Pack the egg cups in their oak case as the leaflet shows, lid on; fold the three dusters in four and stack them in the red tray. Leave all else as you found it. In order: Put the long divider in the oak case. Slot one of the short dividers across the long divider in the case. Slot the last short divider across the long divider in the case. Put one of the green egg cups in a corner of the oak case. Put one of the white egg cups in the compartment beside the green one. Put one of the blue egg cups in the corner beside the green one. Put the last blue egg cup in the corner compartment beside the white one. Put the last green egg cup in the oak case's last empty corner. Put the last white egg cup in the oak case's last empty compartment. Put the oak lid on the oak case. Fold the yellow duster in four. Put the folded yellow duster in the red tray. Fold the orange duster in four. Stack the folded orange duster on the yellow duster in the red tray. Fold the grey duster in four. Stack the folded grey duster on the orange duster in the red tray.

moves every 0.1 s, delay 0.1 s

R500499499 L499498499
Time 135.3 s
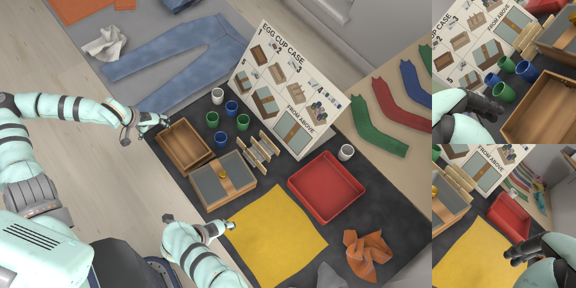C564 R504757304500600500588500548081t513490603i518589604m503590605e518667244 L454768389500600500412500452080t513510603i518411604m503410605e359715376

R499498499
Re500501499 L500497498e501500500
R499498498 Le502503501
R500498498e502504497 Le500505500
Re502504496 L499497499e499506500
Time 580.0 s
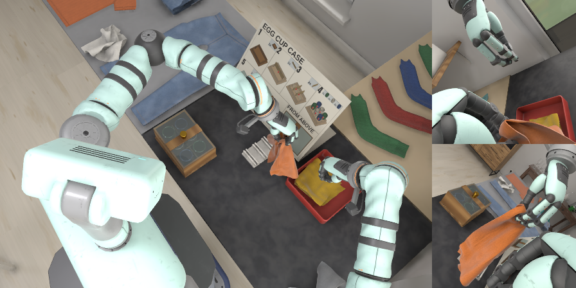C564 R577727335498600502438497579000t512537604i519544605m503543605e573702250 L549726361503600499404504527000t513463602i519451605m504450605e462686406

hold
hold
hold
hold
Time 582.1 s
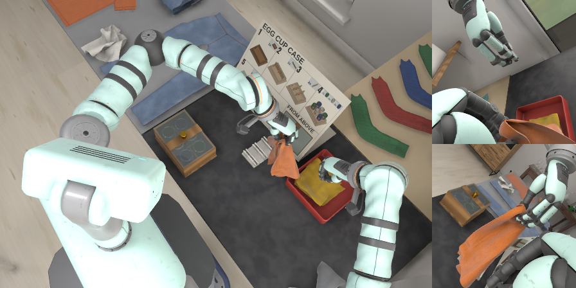C564 R577727335498600502438497579000t512537604i519544605m503543605e573702250 L549726361503600499404504527000t513463602i519451605m504450605e462686406

hold
hold
hold
hold
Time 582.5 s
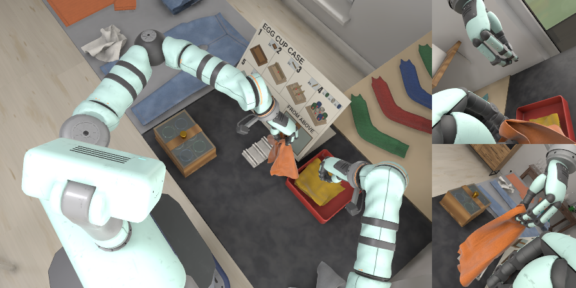C564 R577727335498600502438497579000t512537604i519544605m503543605e573702250 L549726361503600499404504527000t513463602i519451605m504450605e462686406

hold
hold
hold
R496501498501501498500t500503499
R492503497502502496500t500500499i500499500m500501500
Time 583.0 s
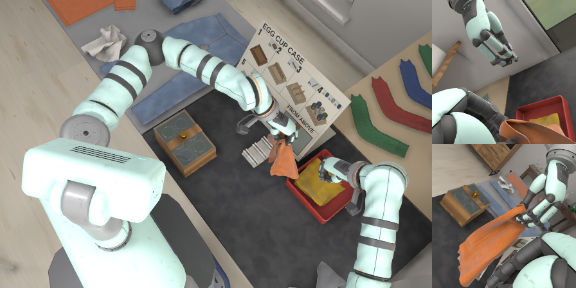C564 R577727335498600503438497579000t512537604i519544605m503543605e573702250 L550726361503600499404504527000t513463602i519451605m504450605e462686406

R490504496502503494500t500494500i500504500m500505500
R488505496503504492500t500495500i500503500m500503500
R486506495504504492500t500492500i500507500m500506500
R486507495504504492500t500496500i500504500m500503500
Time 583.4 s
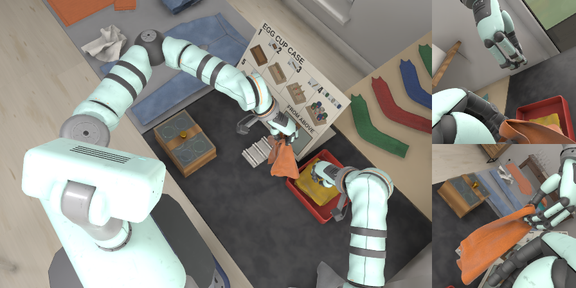C564 R573730333509599507443499582001t512532604i519546605m503546605e573705245 L549726361503600499404504527000t513463602i519451605m504450605e462686406

R487507495503504492500t501494500i499505500m500506500
R487507495503504492500t501497501m500504500
R486507495503504492500t501496501i499504500m500505500
R486507496503504492500i500503500
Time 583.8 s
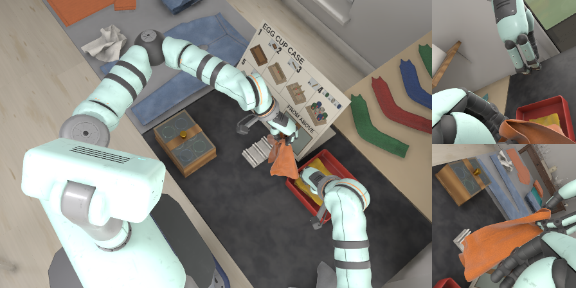C564 R568733331522597511448502585013t513527604i518552605m503552605e572708238 L550726361503600499404504527000t513463602i519451605m504450605e462686406

R487506496503504492500t500496500i500504500m500504500
R487507495504504492500t500498500i500502500m500502500
R486507495504504492500t500496500i500503500m500503500
R486508496503504492500t500498500
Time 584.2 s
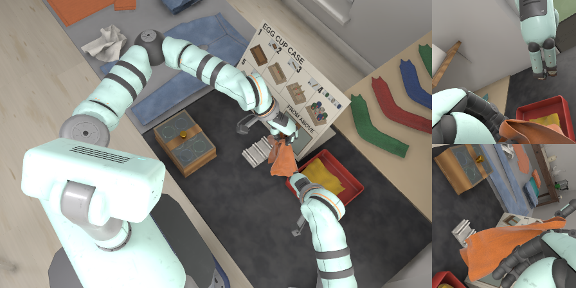C564 R563737329534593515454503589019t513523605i518555605m503556605e570712234 L549726361503600499404504527000t513463602i519451605m504450605e462686406

R485508497503504492500t500496500i500504500m500504500
R485508499503504492500t500498500i500502500m500502500
R486508502503504492500t500496500i500503500m500503500
R486507505503504492500t500498500
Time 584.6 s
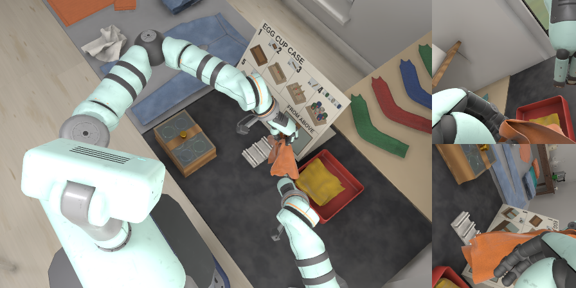C564 R557741329546587516460504592026t513520605i518559605m503559605e567718233 L549726361503600499404504527000t513463602i519451605m504450605e462686406

R486507508503504492500t500497500i500503500m500503500
R487507510504503492500
R486508513504503492500t500498500
R485508514503504492500t500498500i500502500m500502500
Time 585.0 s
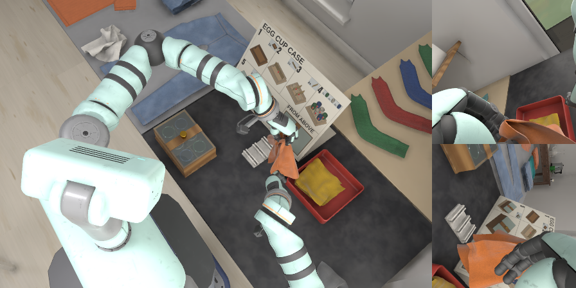C564 R552745333557580518466503594032t512517605i518562606m503562605e564725238 L549726361503600499404504527000t513463602i519451605m504450605e462686406

R485508515503504492500i500501500m500501500
R485508516503504492500t500498500i500501500m500501500
R485508515504504492500i500501500m500501500
R485508515504504492500t500498500
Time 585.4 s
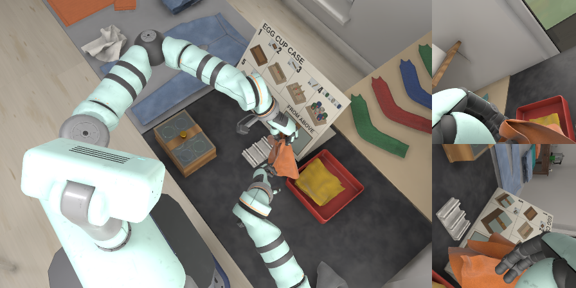C564 R546748340567572518472502596035t512516605i518563606m503563605e557733247 L549726361503600499404504527000t513463602i519451605m504450605e462686406

R487509514503504492500i500501500m500501500
R491510513503503493500
R497510510503502495500
R503510507502501497500
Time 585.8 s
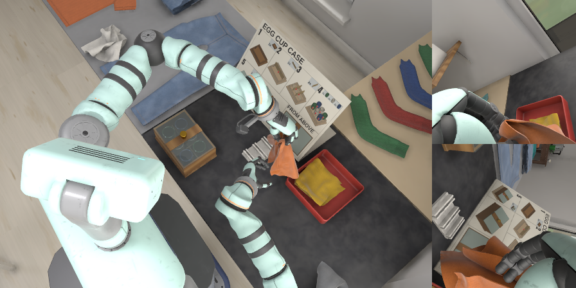C564 R542753346576563517478500598037t512514605i518564606m503564605e550739254 L549726361504600499404504527000t513463602i519451605m504450605e462686406

R509511505
R514512504
R517512503500500500500
R516512502
